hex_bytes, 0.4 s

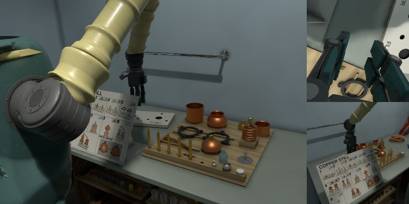R -103 451 1273, 0 100 0, 40 0 92, 36. Camera 1397, -2 34 94, 100 6 0

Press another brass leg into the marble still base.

40757F793800802895ADB
